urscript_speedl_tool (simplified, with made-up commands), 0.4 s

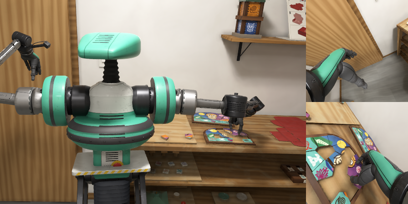R 506 636 1385, 2 100 3, -46 -2 89, 31, tips 15 15 124, 15 78 125, 7 44 70, -10 40 63, -22 40 56. L -580 353 1312, 0 100 1, 16 1 -99, 96, tips 15 12 123, 21 -106 124, 4 -106 125, -13 -107 122, -28 -104 102. Base. Camera 681, 2 33 94, 100 -5 0

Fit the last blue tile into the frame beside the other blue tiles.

right: speedl(in_tool([0.000, 0.000, -0.010, 0.00, 0.00, 0.00]), a=5)
right: rq_move(174)
right: set_thumb([0.000, 0.004, 0.000])
right: set_index([0.000, 0.000, 0.000])
right: set_middle([0.000, 0.000, 0.003])
right: set_ring([0.000, 0.000, 0.004])
right: set_little([0.003, -0.002, 0.004])
left: speedl(in_tool([0.000, 0.000, 0.000, 0.00, 0.00, 0.00]), a=5)
left: rq_move(0)
left: set_thumb([0.000, 0.000, 0.000])
left: set_index([0.000, 0.000, 0.000])
left: set_middle([0.000, 0.000, 0.000])
left: set_ring([0.000, 0.000, 0.000])
left: set_little([0.000, 0.000, 0.000])
set_base([0.000, 0.000, 0.000])
